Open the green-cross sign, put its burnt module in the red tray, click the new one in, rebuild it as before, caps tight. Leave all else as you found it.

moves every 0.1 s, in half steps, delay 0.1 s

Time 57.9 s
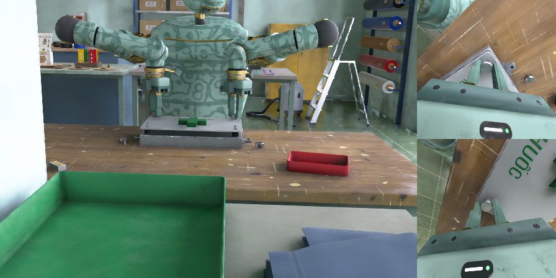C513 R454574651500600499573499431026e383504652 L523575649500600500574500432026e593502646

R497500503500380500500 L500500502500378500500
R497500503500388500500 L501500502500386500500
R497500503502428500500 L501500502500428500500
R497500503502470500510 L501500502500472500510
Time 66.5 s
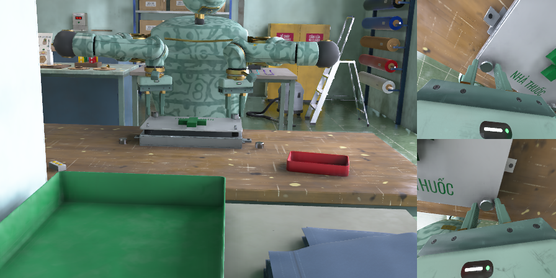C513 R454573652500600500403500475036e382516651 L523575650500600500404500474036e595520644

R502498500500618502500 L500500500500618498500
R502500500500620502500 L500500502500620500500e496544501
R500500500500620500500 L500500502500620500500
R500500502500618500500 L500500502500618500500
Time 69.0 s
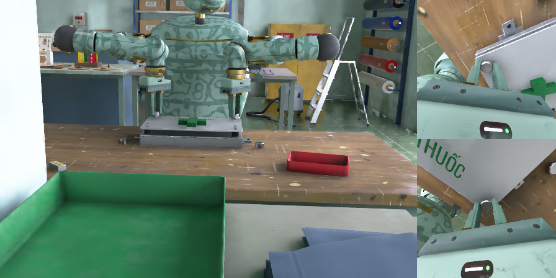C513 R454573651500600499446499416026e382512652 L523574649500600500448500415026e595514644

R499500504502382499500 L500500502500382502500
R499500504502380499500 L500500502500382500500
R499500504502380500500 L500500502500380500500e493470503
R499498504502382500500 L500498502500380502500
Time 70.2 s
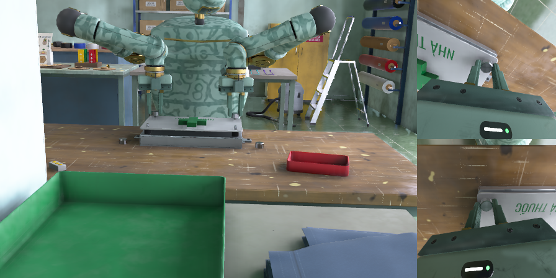C513 R454573651500600500598500521026e384498653 L523574650500600500597500523026e590492648

R500498502500500500500 L500498502500500500500
hold
hold
R498478501500504500500 L502478500500520500500
R492458500500506500500 L507458497500542500500
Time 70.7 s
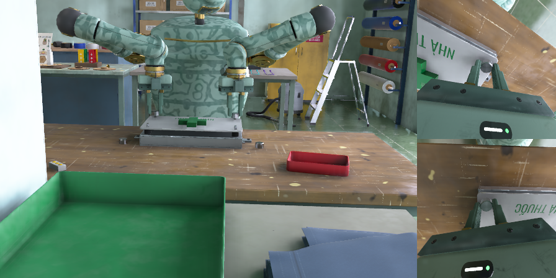C513 R454572651500600500598500521026e384498653 L523573650500600500598500522026e590492648

R477462495500508500500 L523460491500562500500
R456480486500510500500 L543480481500576500500
R429494471500512500500 L569494467500582498500
R410500465500512502500 L588500457500584498500
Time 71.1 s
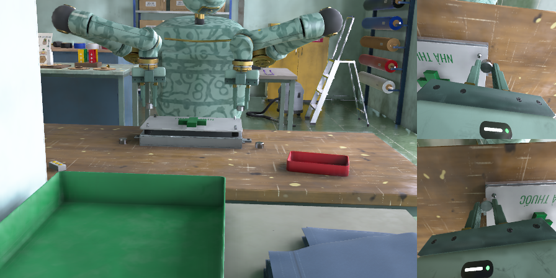C513 R447566649501600500599499515026e379496659 L529567647499600500597501475026e598494652

R415516470500512502500 L583514462500584498500
R433532478500512502500 L567532468499586498500
R456552486500512502500 L544554477499586498500
R475568492500512502500 L526568487499586498500
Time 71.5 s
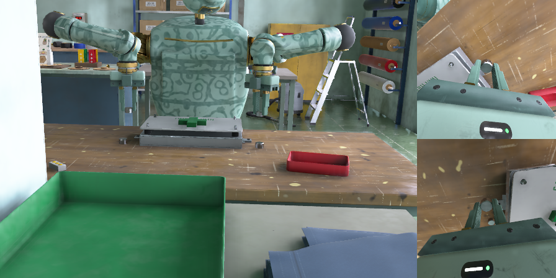C513 R431570643501600500600499506026e366501671 L545571639500600500565500424026e612506663

R490574498500512502500e503528486 L509574496500584500500
R498572500500512500500 L502572499500580500500
R500556502500508500500 L500556502498566500500
R500538502500506500500 L500538502498546500500
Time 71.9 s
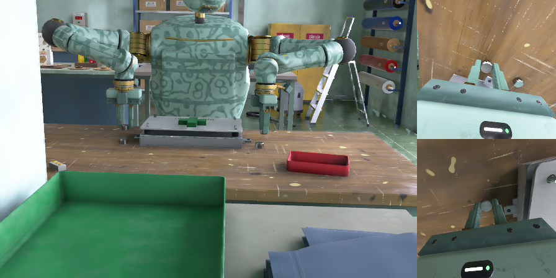C513 R429586643500600500600500498026e366507670 L547586638500600500512500401026e614517663

R500516500 L500518502500522500500
R501504502 L500504502500506500500
hold
L500500500
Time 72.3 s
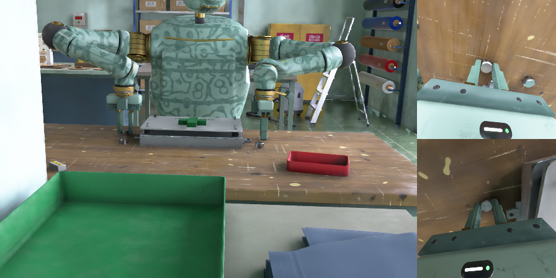C513 R429589643500600500600500496026e366510669 L547590638501600500497500400026e614520662

hold
hold
R500498500
hold
hold
L500500500
R500500502500500500516 L500500500500500500516
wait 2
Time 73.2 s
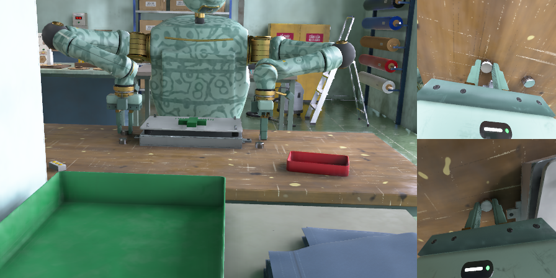C513 R429589643500600500600500496027e366510669 L547590638500600500498500400037e614520662

hold
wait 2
R500498500500500500508
R500482500 L500484502
R500458500 L500462502
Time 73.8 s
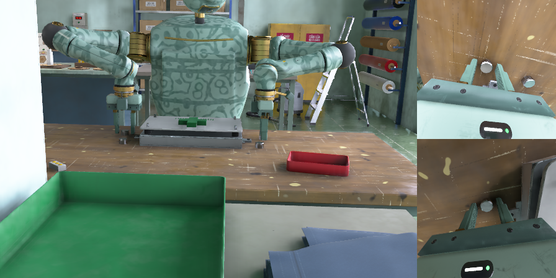C513 R429589643500600500600500496050e366510669 L547590638500600500498500400042e614520662

R501438502 L500446502
R501430502498500500500 L502440500
R504428501 L502438500
R509426498 L500436500
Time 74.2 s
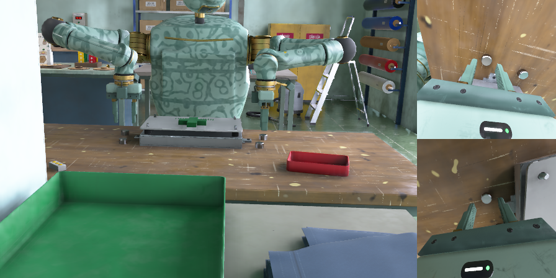C513 R429578643500600500600500496050e365505672 L547580638500600500498500400042e614515664

R524436495 L500442502
R543450492 L500452502
R569468487 L500470500
R590484484
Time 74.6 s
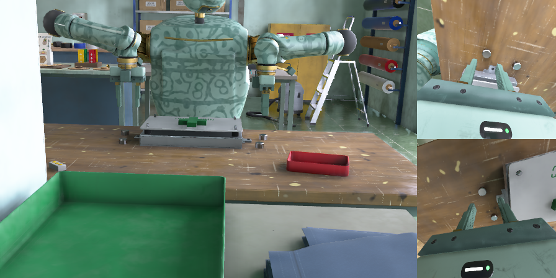C513 R434564642500600499600500496050e368498670 L547568638500600500498500400042e614509665

R605496481e588480420
R609500480500500500500e598482424
R611500481
R611500481 L501498502
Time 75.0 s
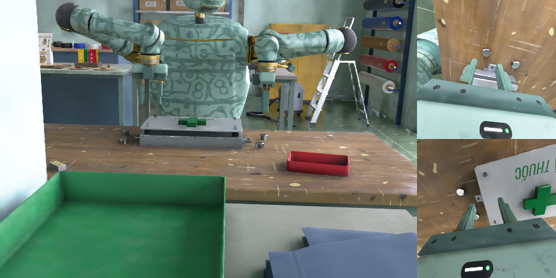C513 R455562638499600500600501496050e386494654 L547567638500600500498500400042e614509665

R609502480
R607502480
R592508482
R571516488
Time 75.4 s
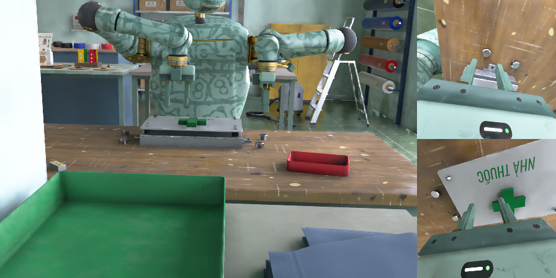C513 R477562634499600501600501496050e407493643 L547567638500600500498500400042e614509665

R543534492
R520552494
R507554497
R502540500
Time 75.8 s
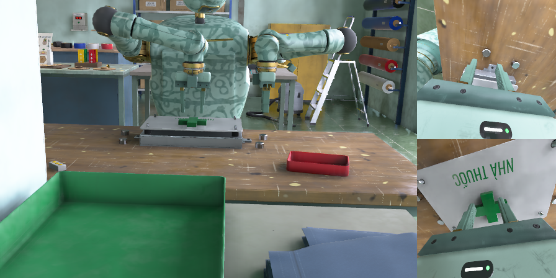C513 R488569632500600500600500496050e418498639 L547567638500600500498500400042e614509665

R500520502
hold
hold
R500500500
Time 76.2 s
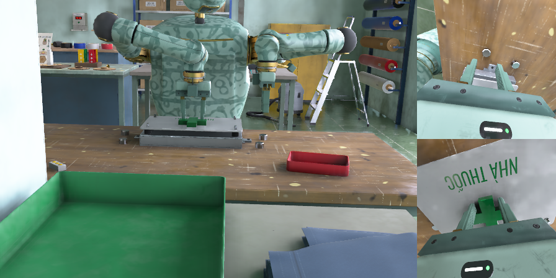C513 R488574632500600500600500496050e418501638 L547567638500600500498500400042e614509665

hold
R500500502
R500500502500500500460
R500498502500500500460
R500498500500500500460
R498498500500500500490
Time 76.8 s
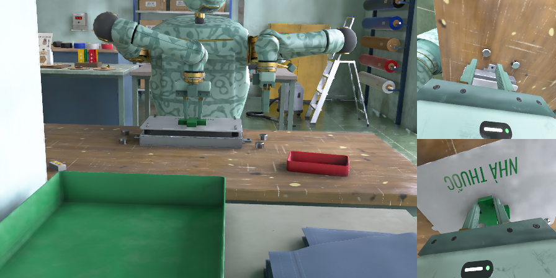C513 R488575632500600500600500496029e418501638 L547567638500600500498500400042e614509665

R498498500500500500490
R498498501500500500490
R498490501
R498466500
R496444499
R484444498498500500500
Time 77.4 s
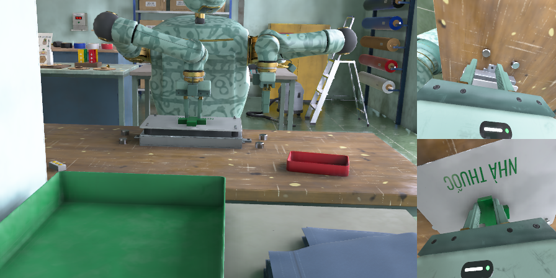C513 R488573632500600500600500496030e418500639 L547567638500600500498500400042e614509665

R464458496498504500500
R435478495500512500500
R409490493500524500500
R391496491500540500500
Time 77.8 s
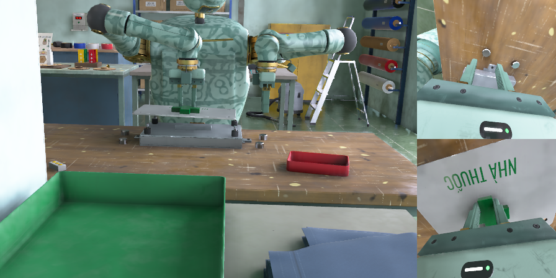C513 R481564631500600500600500492030e410495642 L547567638500600500498500400042e614509665

R385496490500550500500
R383496489500556502500
R383496489501558502500
R383496489501558502500
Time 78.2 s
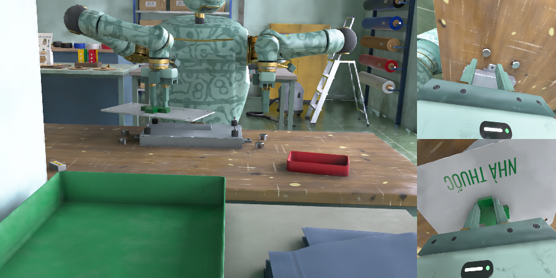C513 R457564629501600499592499460030e389496651 L547567638500600500498500400042e614509665

R381496489500556500500
R384496487500556502500
R384496487500556502500
R384498487500556502500
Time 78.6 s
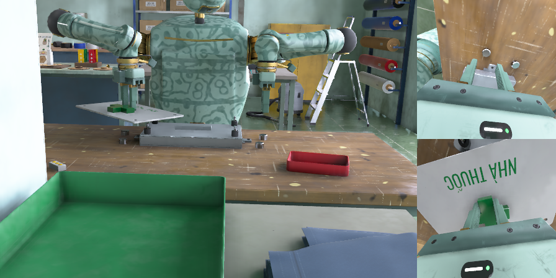C513 R433564626501600500568500427030e372499665 L547567638500600500498500400042e614509665

R384496487500558502500
R384498487500558502500
R392504489500556502500
R410518491500556502500
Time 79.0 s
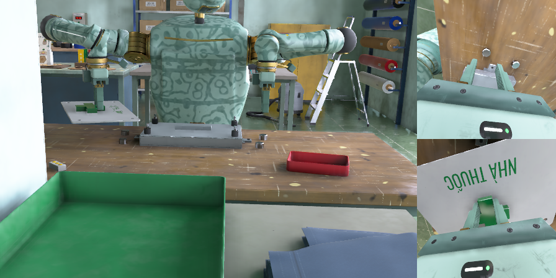C513 R409565624501600500533500406030e361504678 L547567638500600500498500400042e614509665

R434534493500552502500
R460554495500536502500
R480568499500518502500e499516498
R494572501500506500500
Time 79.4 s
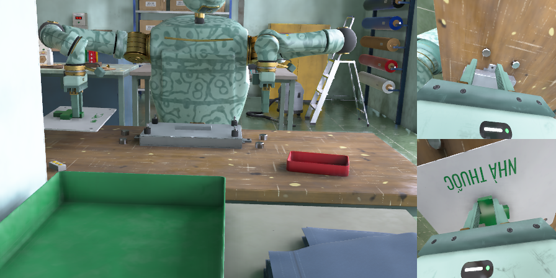C513 R394572622500600500499500400030e358510685 L547567638500600500498500400042e614509665

R500564502500502500500
R501550502
R500530502
hold
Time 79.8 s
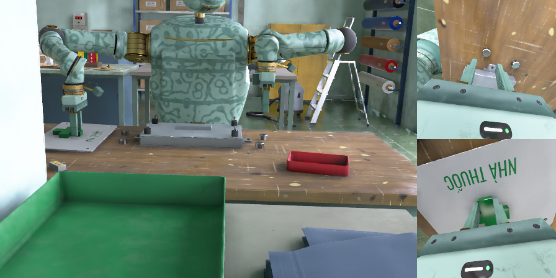C513 R393586622500600500496500400030e358513683 L547567638500600500498500400042e614509665

R499502504
hold
hold
R500496500500500500500
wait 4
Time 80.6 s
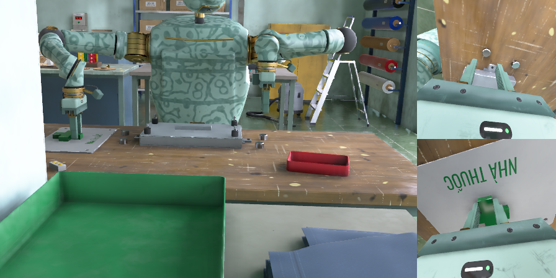C513 R393588622501600499496499400030e358514683 L547567638500600500498500400042e614509665

R501498502500500500520
hold
hold
hold
R500490502502500500488 L495500497500500500496
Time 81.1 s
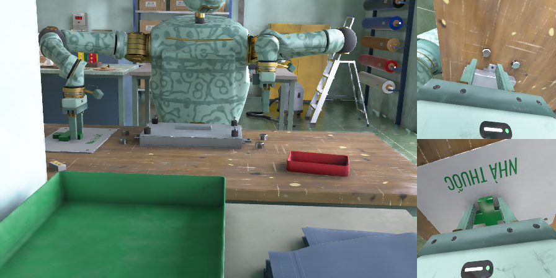C513 R393588622501600499496499400050e358514683 L547567638500600500498500400042e614509665

R500466500501500502500 L487500487
R500446500 L477498474
R502434500 L467498464
R506432499 L460498460
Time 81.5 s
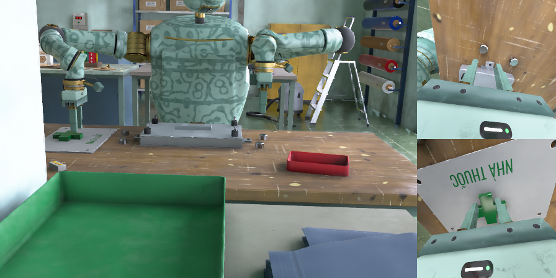C513 R393580622500600499496499400038e358512684 L544567634500600500498500400038e612508662

R519432496 L457500455
R538444495 L458500453
R561464492 L458498453
R583480488 L457498455
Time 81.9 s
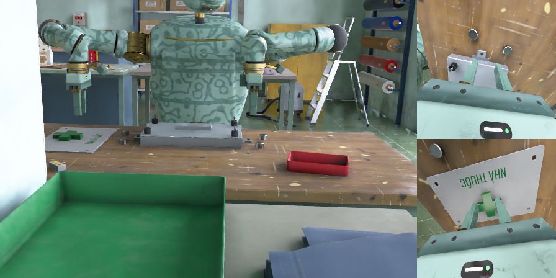C513 R399567621500600499496499400038e359508683 L535567625500600500498500400038e603507652

R598492486e542474434 L457500455
R606496486e551480430 L461500458
R606498484e556486429 L465500463
R606500486e559488432 L472504471
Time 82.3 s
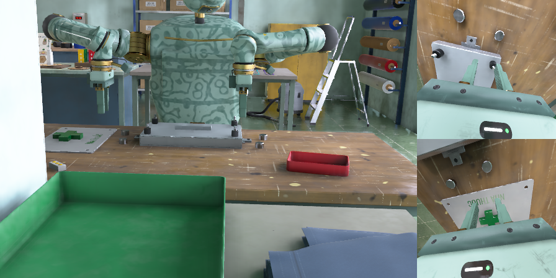C513 R419566618500600500496500400038e367503670 L526567616501600500498500400038e593507645

R608500484e567490431 L478512479
R606500486e568498436 L487520485
R598500484 L492526490
R583508488 L495532497
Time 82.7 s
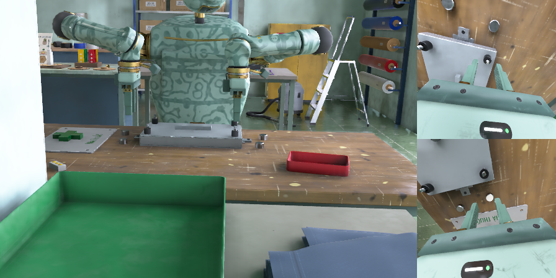C513 R441566615500600500496500400038e380501656 L522570611500600500498500400038e588508641

R559522493 L496536499
R534538496 L500536500
R515554499 L500530500
R504556499500500500500 L500522502
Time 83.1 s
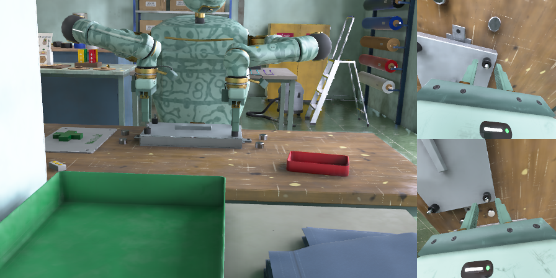C513 R452572613500600500496500400038e390503648 L522578611500600500498500400038e587513640

R500544502 L500516502
R500526502 L500510502
R500510502
R500502500
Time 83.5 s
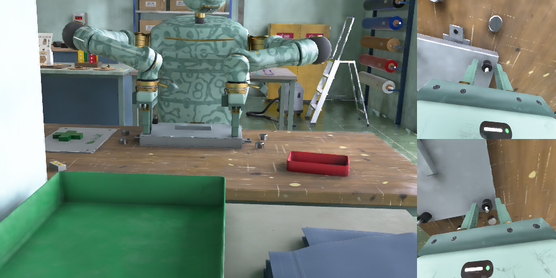C513 R453580613500600500496500400038e391509646 L522581611500600500498500400038e587515640

L502500500
hold
R500498502500500500462 L500498500500500500462
L500498502
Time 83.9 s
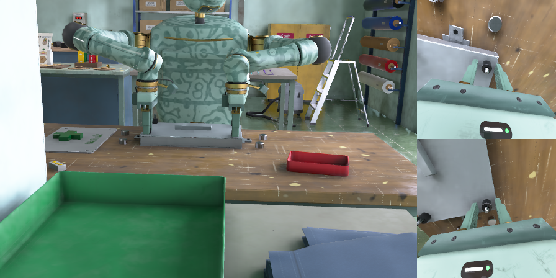C513 R453580613500600500496500400038e391509646 L522581611500600500498500400037e587516640

hold
hold
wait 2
R500488500 L500488502
R500464500 L500464502
